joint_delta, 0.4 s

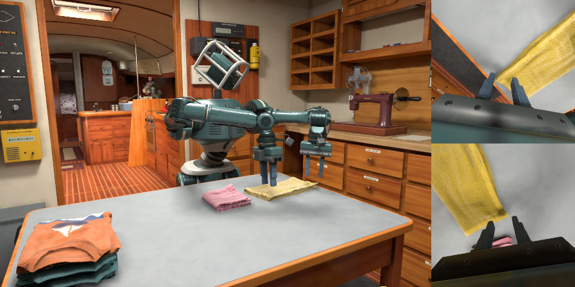R joints 103 15 -106 74 -80 78 -35, 555 -58 866, 11 0 -99, 99 2 11, 38. L joints 91 32 -87 80 93 -92 1, 535 160 862, -2 -5 -100, -73 -69 5, 35. Torso joints 272. Base. Camera 1382 -636 1165, -90 41 -16, 42 91 -2

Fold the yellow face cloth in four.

L492530511552507503695500 B500500500
